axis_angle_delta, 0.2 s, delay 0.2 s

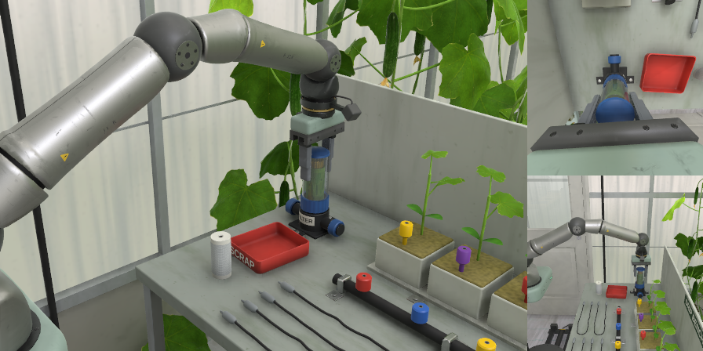R 725 32 131, 0 0 -100, -100 -6 0, 52. Base. Camera -135 -781 653, 60 68 -41, 75 -66 0

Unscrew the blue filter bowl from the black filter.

rotation: 0.00 0.00 1.00 49.6; gripper: 4.0
base: 0.0 0.0 0.0
